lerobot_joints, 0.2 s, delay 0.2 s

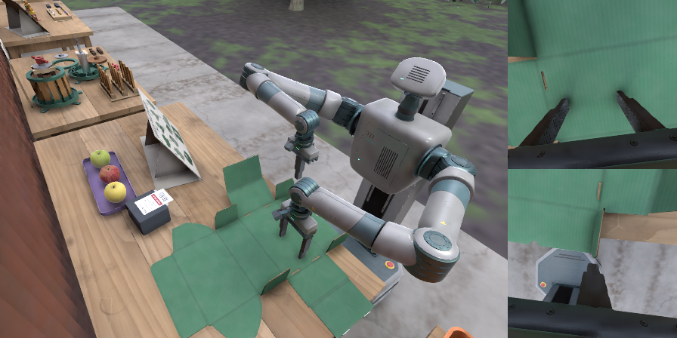R joints 112 40 -97 137 -70 83 -85, 384 -155 84, -5 0 -100, 0 -100 0, 0. L joints 96 23 -94 101 95 -87 78, 579 54 15, 0 0 -100, 0 -100 0, 95. Torso joints 512. Base. Camera 1055 445 868, -45 -61 -66, -83 56 5
{"right_j1.pos": 111.8, "right_j2.pos": 40.1, "right_j3.pos": -96.6, "right_j4.pos": 137.3, "right_j5.pos": -70.4, "right_j6.pos": 83.0, "right_j7.pos": -85.2, "right_grip.pos": 0, "left_j1.pos": 96.2, "left_j2.pos": 22.9, "left_j3.pos": -94.5, "left_j4.pos": 101.2, "left_j5.pos": 95.0, "left_j6.pos": -86.8, "left_j7.pos": 77.6, "left_grip.pos": 74, "t1.pos": 511.8, "forward.pos": 0.0, "left.pos": 0.0, "turn_left.pos": 0.0}

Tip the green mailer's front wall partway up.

{"right_j1.pos": 111.1, "right_j2.pos": 40.3, "right_j3.pos": -96.8, "right_j4.pos": 136.7, "right_j5.pos": -70.5, "right_j6.pos": 82.7, "right_j7.pos": -85.9, "right_grip.pos": 0, "left_j1.pos": 94.8, "left_j2.pos": 23.1, "left_j3.pos": -95.4, "left_j4.pos": 101.3, "left_j5.pos": 93.5, "left_j6.pos": -85.6, "left_j7.pos": 77.3, "left_grip.pos": 75, "t1.pos": 510.4, "forward.pos": 0.1, "left.pos": 0.0, "turn_left.pos": 0.0}
